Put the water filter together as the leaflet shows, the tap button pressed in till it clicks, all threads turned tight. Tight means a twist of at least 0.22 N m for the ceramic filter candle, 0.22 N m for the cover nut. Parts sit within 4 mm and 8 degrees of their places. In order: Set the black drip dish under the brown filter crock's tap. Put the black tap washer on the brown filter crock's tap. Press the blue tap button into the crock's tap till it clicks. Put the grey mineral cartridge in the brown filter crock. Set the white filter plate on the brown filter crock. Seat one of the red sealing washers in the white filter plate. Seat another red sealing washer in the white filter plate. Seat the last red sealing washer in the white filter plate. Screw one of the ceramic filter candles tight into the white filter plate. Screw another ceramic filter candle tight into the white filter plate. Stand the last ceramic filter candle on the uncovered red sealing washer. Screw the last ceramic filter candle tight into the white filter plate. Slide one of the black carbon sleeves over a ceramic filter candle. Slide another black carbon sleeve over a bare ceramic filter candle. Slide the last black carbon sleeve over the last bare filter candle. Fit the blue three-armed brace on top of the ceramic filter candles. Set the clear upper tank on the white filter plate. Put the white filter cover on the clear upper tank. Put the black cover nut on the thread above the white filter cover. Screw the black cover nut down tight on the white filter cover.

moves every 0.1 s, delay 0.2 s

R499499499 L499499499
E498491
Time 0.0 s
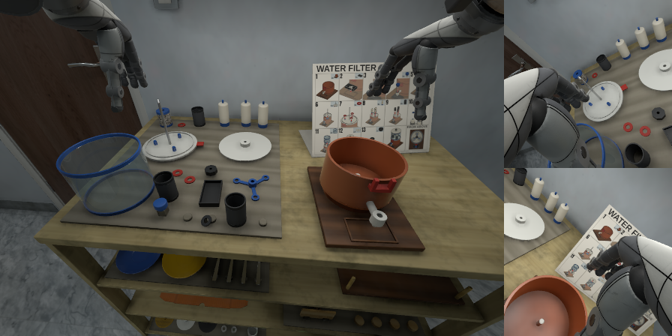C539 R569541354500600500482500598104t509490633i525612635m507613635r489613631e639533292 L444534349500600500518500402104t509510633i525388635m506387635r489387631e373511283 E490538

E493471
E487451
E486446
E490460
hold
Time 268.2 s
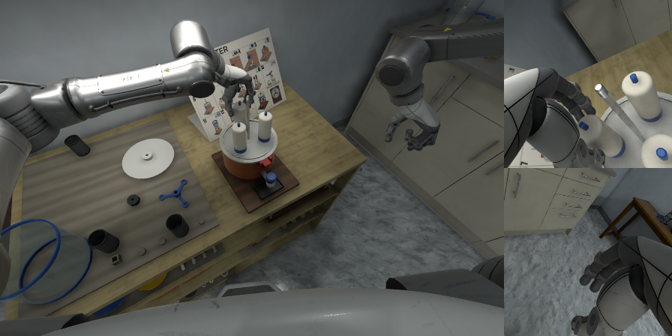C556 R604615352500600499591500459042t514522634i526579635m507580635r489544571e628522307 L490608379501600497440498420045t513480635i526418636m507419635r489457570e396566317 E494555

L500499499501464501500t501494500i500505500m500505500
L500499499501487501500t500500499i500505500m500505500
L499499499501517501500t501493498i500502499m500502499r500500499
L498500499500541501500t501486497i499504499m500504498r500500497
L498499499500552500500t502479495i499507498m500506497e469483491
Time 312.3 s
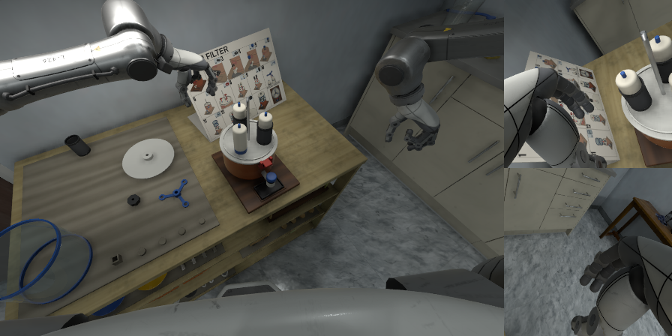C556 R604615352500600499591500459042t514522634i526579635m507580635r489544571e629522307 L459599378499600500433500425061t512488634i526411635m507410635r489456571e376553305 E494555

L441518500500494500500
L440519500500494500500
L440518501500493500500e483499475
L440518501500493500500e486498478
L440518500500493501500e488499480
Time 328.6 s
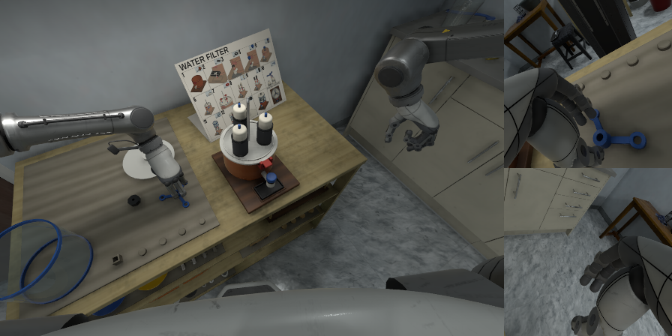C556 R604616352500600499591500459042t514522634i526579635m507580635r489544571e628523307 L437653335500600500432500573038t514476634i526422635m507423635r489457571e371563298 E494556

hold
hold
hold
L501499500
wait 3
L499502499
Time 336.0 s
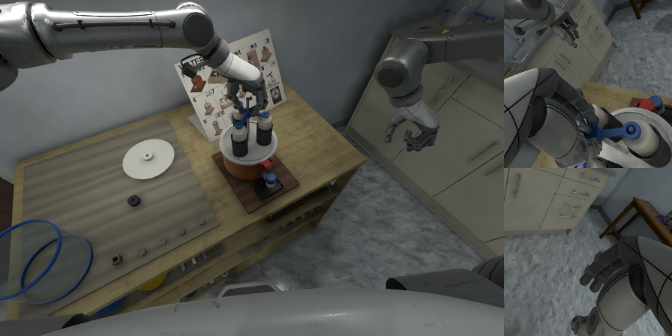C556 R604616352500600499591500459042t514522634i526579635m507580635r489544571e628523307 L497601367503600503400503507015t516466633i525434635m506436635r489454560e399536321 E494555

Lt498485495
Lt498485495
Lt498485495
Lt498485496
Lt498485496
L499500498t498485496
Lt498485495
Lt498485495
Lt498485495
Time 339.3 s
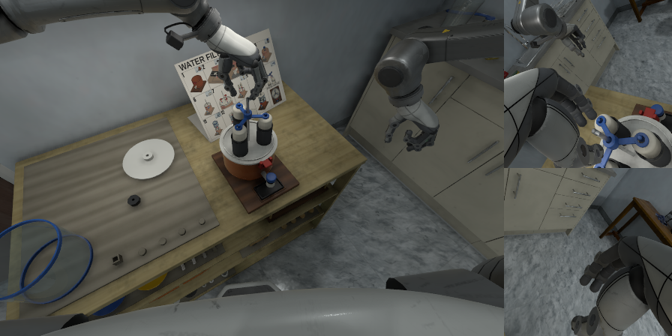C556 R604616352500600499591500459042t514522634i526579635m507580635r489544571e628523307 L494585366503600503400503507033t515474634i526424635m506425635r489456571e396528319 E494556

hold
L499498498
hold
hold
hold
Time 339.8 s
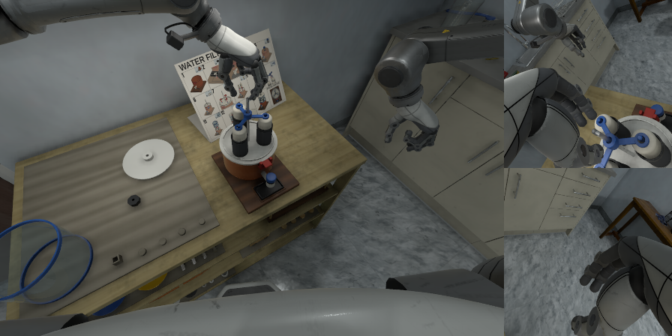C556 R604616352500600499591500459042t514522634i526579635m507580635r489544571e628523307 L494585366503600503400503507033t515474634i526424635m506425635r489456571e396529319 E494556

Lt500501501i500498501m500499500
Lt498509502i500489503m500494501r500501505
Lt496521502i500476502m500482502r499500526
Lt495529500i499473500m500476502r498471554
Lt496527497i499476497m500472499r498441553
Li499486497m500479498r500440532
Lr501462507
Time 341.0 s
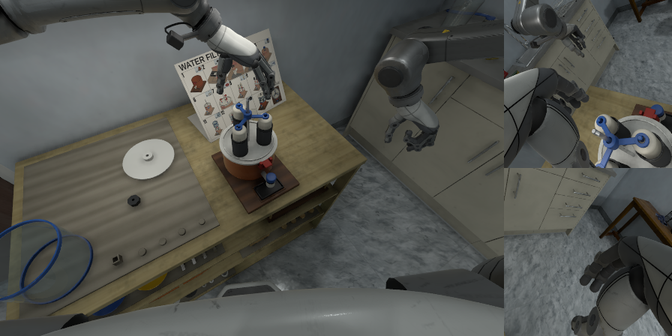C556 R604616352500600499591500459042t514522634i526579635m507580635r489544571e628523307 L494585366503600503400503507104t509510633i525388635m507387635r489390631e396528319 E494555

L446498482499500496500t502489500i500511500m500511500r500510500
L440507480498500496500t502490500i500510500m500511500r500510500e456511467
L439512479498500497500t502490500i500509500m500511500r500511500e458509463
L442513479499500497500t502490500i500509500m500511500r500511500
L443513478499500497500t502490500i500510500m500511500r500511500
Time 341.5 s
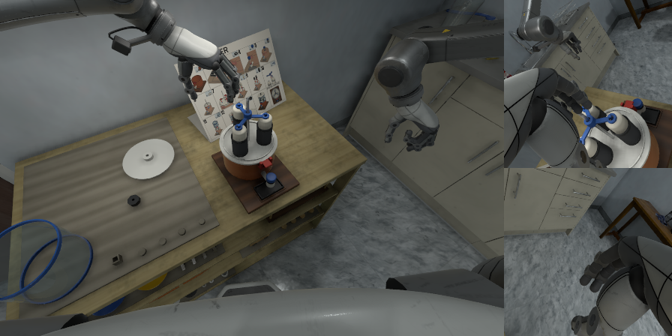C556 R604615352500600499591500459042t514522634i526579635m507580635r489544571e628523307 L472584359509600503401509508075t511494634i525404636m507402635r489405631e377530305 E494555

L442514477498500497500t502490500i500510500m500511500r500511500e469509460
L442515476498500497500t502491500i500510500m500511500r500511500e473507460
L443515475498500497500t501491500i500511500m500511500r500505500e477506461
L443515473498501497500t501492500i500507499m500505500r500504500e480503460
L444514473499501496500t500497500i500505499m500505500r500502500e483501460
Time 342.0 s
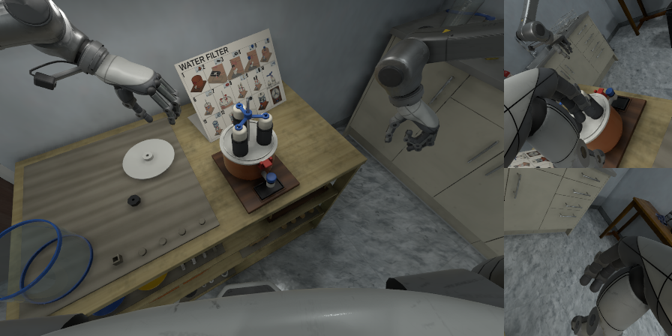C556 R604616352500600499591500459042t514522634i526579635m507580635r489544571e628523307 L441591347516599502402516507044t514479634i525419636m506419635r489422631e357534281 E494555

L445514472499500496500t500501500m500501500e487499464
L446515470498500497500t500497499i500504499m500502499e490496466
L447515468498500497500t500499500i500500501m500501500
L448514467499500497500t500498500i500499500m500501500
L448514466499501497500t500492499i500502500m500503500
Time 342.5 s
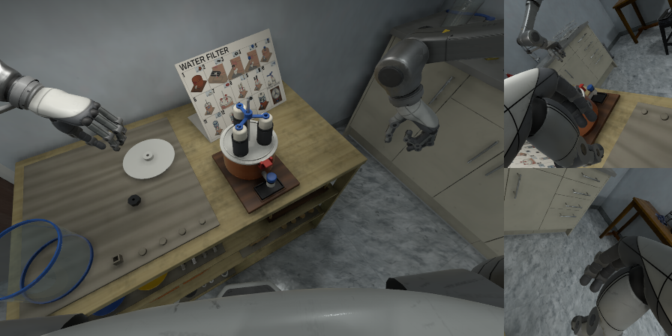C556 R604615352500600499591500459042t514522634i526579635m507580635r489544571e629523308 L411599333523597501403523507030t515473634i525428635m506426635r489426631e349533259 E494556

L449514465498501497500t500499500i500501500m500501500
L450515463498500497500i500499500
L451515462498500497500m500499500
L452514461498500497500m500499500
L453514461499500497500t500501500
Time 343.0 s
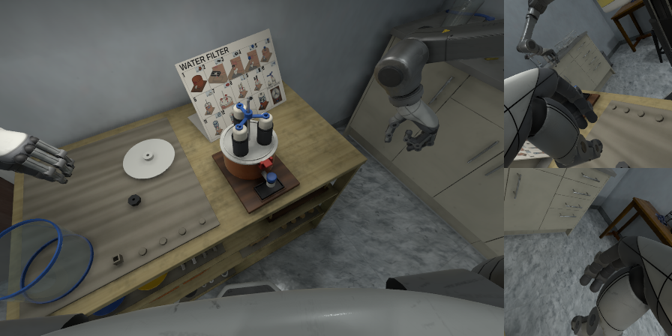C556 R604615352500600499591500459042t514522634i526579635m507580635r489544571e629523308 L383607314530596500405530507024t515469634i525429635m506428635r489427631e346530242 E494556

L453515460499501497500
L453515459498501497500
L455515460498500497500
L460517464499500498500
L468519470499500498500e498514508
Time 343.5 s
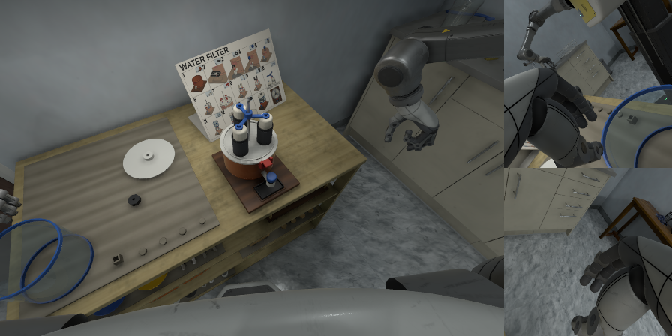C556 R604615352500600499591500459042t514522634i526579635m507580635r489544571e629523308 L358615293536593499407536507028t515471634i525427635m506427635r489427631e346530236 E494556

L479519479
L489515489499501500500
L496510494
hold
hold
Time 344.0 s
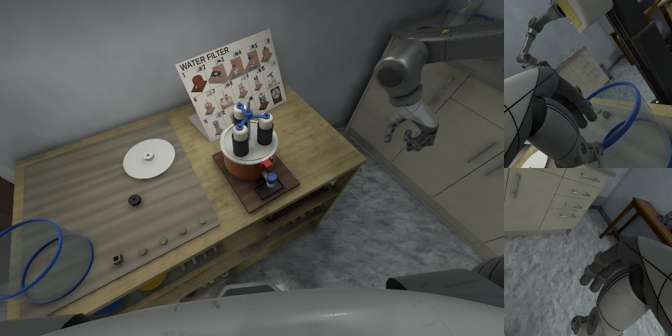C556 R604616352500600499591499459042t514522634i526579635m507580635r489544571e629523308 L343625280540592498409540506028t515471634i525427635m506427635r489427631e345536238 E494555

hold
hold
hold
L502499500
hold
L502499500
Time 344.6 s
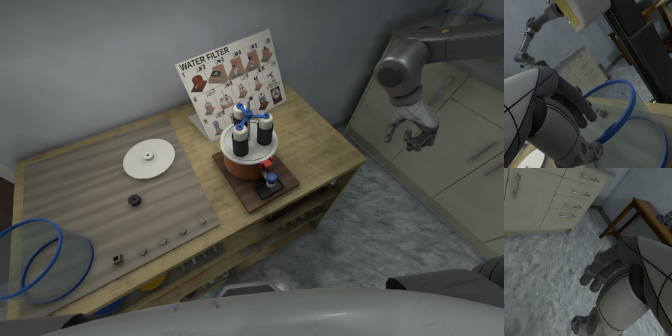C556 R604616352500600499591499459042t514522634i526579635m507580635r489544571e629523308 L342626279540592497408540506028t515471634i525427635m506427635r489427631e345537238 E494556

hold
hold
L501501499
L501504499
L501508499
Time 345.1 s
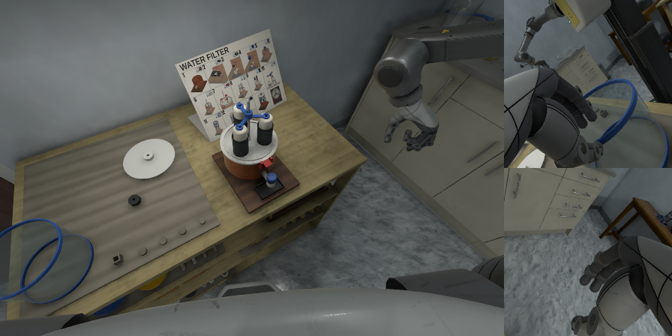C556 R604616352500600499591499459042t514522634i526579635m507580635r489544571e629523308 L343626280540592497408540506028t515471634i525427635m506427635r489427631e345537238 E494555

L501513499
L501516499
L501517499
L501516499
L501514499t500499500m500501500r500502500
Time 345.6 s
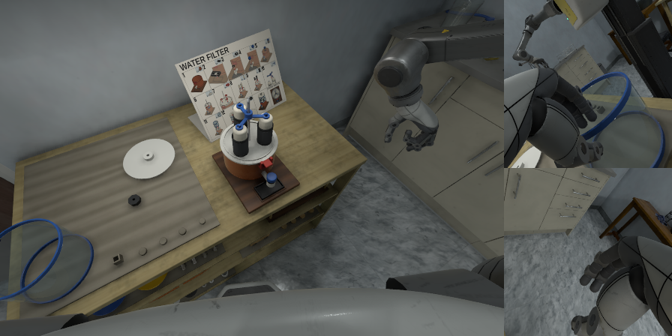C556 R604616352500600499591499459042t514522634i526579635m507580635r489544571e629523308 L343632280540592497408540506028t515471634i525427635m506427635r489427631e345541240 E494556

L502510499t501496500i500504500m500505500r500505500
L501505499501499501500
L501502499t501496500m500505500r500505500
L501500499500500500500t500497500i500504500m500505500r500505500
Lt500497500m500505500r500505500
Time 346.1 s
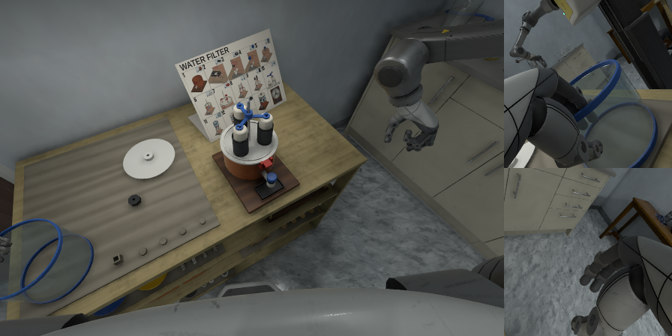C556 R604616352500600499591499459042t514522634i526579635m507580635r489544571e629523308 L343639280539592498408540506021t515468634i525430635m506431635r489431631e345546242 E494555

Lt500497500i500504500m500505500r500505500
Lt500497500i500504500m500505500r500501500
Lt500497500i500504500m500505500r500500499
Lt500497500i500504500m500505500
Lt500497500i500504500m500505500
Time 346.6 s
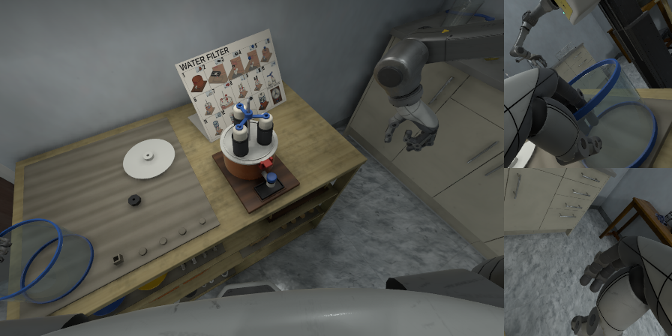C556 R604616352500600499591499459042t514522634i526579635m507580635r489544571e629523308 L343639280540592498408540506011t516464634i525435635m506439635r489435632e345547242 E494555

Lt500497500i500504500m500500499
Lt500497500i500504500m500499499r500499500
Lt500501500i500505500
L501498499t500497499i500501499m500502499
L501494499t501489496i499506497m500505498r500501500
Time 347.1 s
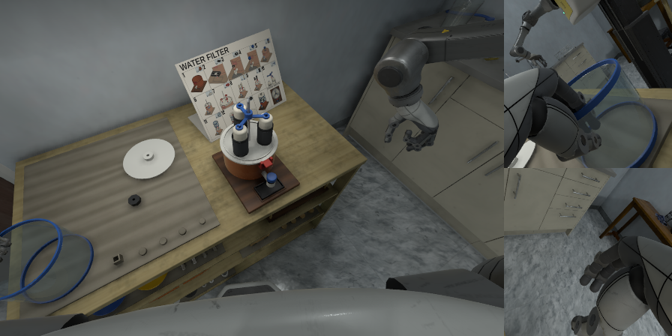C556 R604616352500600499591499459042t514522634i526579635m507580635r489544571e629523308 L343639280540592498408540506003t517460634i525441635m507441635r489434631e345547242 E494555

L501490499t502483494i498507496m500506498
L501482499t501487496i499505498m500504499
L501476498t501486495i499506498m499505498r500502500
L501479499t501484494i499507497r500502499
L501484499t502481493i498509497m499506497r500503499
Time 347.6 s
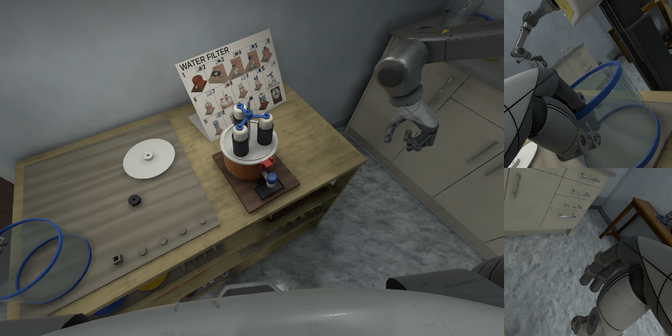C556 R605616352500600499591499459042t514522634i526579635m507580635r489544571e629523308 L343635280539592498408539506000t517459634i524443634m507442635r489434631e345543240 E494556

Lt502479492m500507497r500504499
L501496499t502479492r500502499
Lt502479492i499509496r500502499
Lt502479492
Lt502480492
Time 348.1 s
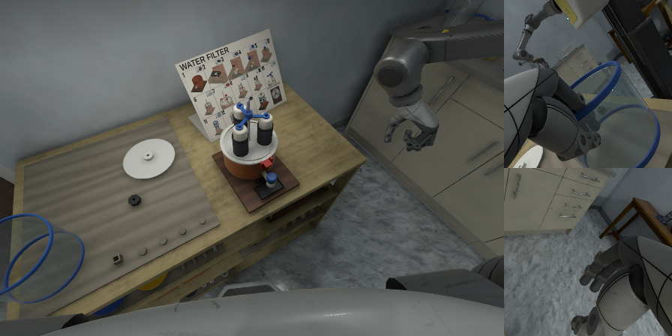C556 R604616352500600499591499459042t514522634i526579635m507580635r489544571e629523308 L343629280539592498408539506000t517459634i524443635m507443635r489436631e345539238 E494556

Lt502480491m499506496
L502498499t502480491
Lt501480492
Lt501480493
L501498499500500499500t501480492
Lt501480492
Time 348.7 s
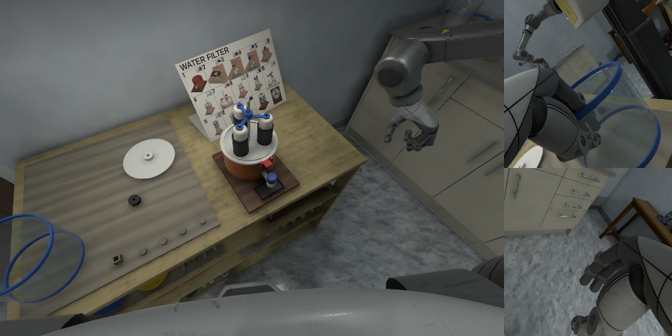C556 R605616352500600499591499459042t514522634i526579635m507580635r489544571e629523308 L343629280539592498408539506000t517459633i524443634m507443635r489435631e345539238 E494555

Lt501480492
L504496500t501480492
L508494502500499499500t501480492
L514489506500498499500t501480492
L522483511500497498500t501480492
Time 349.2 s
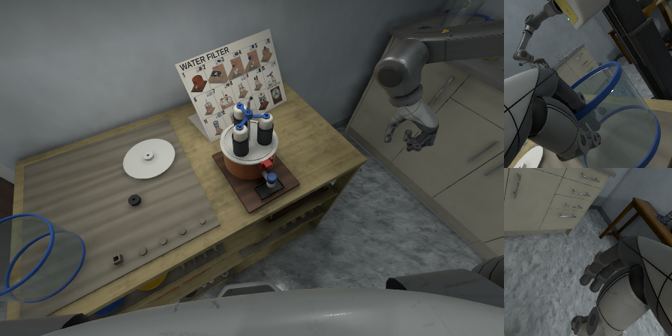C556 R605616352500600499591499459042t514522634i526579635m507580635r489544571e629523308 L344629280539592497408539506000t517459634i524443634m507443635r489435631e345539238 E494555

L530478516500497498500t501480492i499508497
L536475519500496499500t501480492m499507497e502488486
L539473520501495499500t501480492e501494480
L539472519501495498500t501480492e501497482
L538472519500496497500t501480492m500507496e501499487
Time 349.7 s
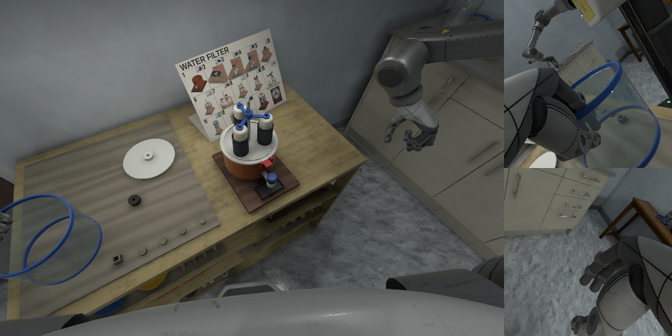C556 R605616352500600499591499459042t514522634i526579635m507580635r489544571e629523308 L358619288539592500408539500000t517459634i525443634m506443635r489435631e346532233 E494555

L538473520500496497500t501480492e500503490
L538473521501495498500t501480492e500503491
L538473521501495498500t501480492e500502495
L539473520501495498500t501480492e500501498
L539473520501495498500t501480492e499505499
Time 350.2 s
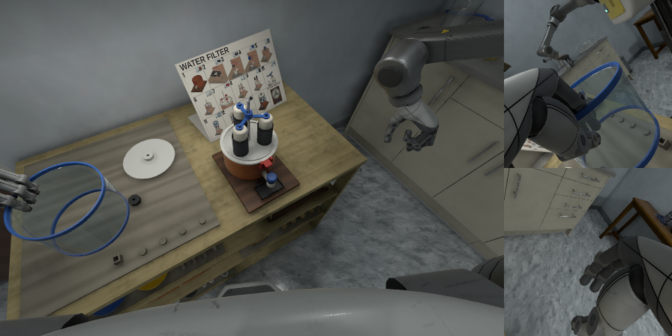C556 R604616352500600499591499459042t514522634i526579635m507580635r489544571e629523308 L379606300540592503409540493000t517459634i525443635m506443635r489435631e347530227 E494555

L538473520501495497500t501480492e497516498
L538472520501495497500t501480492e495528499
L538473520501495498500t500480492e494536502
L538473520501495498500t500480492e495539509
L538473520502495498500t500480492e496539516
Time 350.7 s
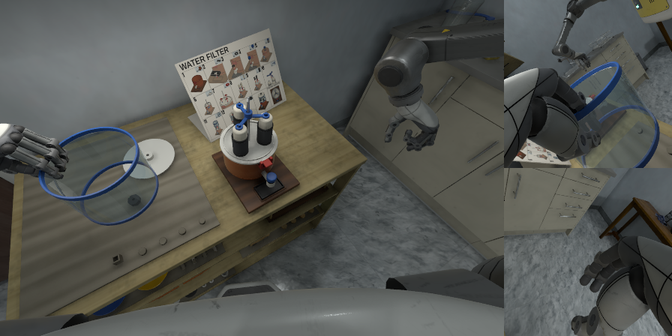C556 R604616352500600499591499459042t514522634i526579635m507580635r489544571e628523308 L400592312541591506410541485000t517459634i525443635m506443635r489436631e346534226 E494556

L539473521502495497500t500480492e498529521
L539472521502495497500t500480492e500514525
L539473521501495498500t500480492e500507530
L538473521501495498500t500480492
L538473521502495498500t500480492
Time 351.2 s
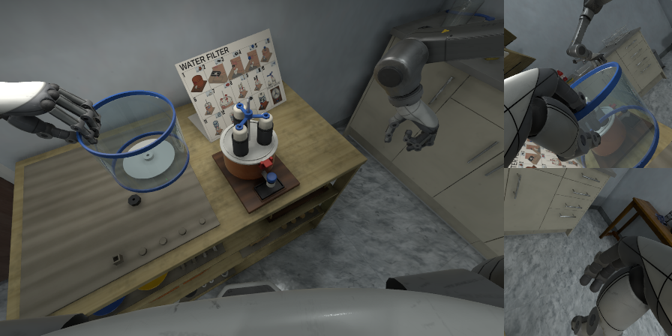C556 R604616352500600499591499459042t514522634i526579635m507580635r489544571e629523308 L421578324541591510412542478000t517459634i525443635m506443635r489436631e344547235 E494556

L539473520502495497500t500480492
L539472520502495497500t500480492
L539474521502494498500t500480492
L540477521502494498500t500480492
L541483522502495497500t500480492
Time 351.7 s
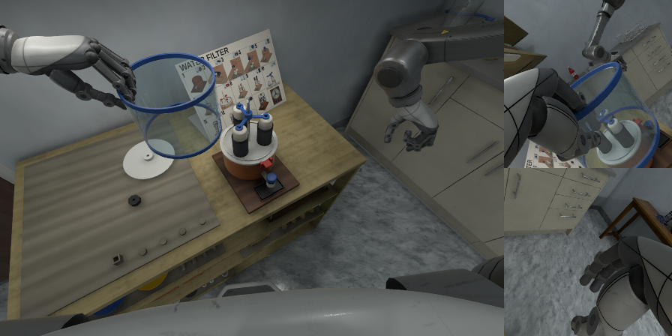C556 R604616352500600499591499459042t514522634i526579635m507580635r489544571e628523308 L441565336541590513414543471000t517459634i525443635m506443635r489436631e346548254 E494556

L542489523502495497500t500480492
L541497523502495498500t500480492
L540505521502495498500t500480492
L536515519502495498500t500480492
L531525516502496498500t500480492
